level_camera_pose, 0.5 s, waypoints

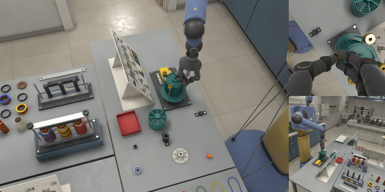R 226 1155 876, 1 100 0, -95 1 32, 0, tips 0 -11 176, 15 10 178, -15 8 178. Base. Camera 1357, 0 83 56, 100 0 0
R556789469501600500405501532000t500500500i500500500m500500500 B500500500

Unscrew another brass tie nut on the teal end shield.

R556789469501600500421501561013t500491501i500508499m500509500 B499500500
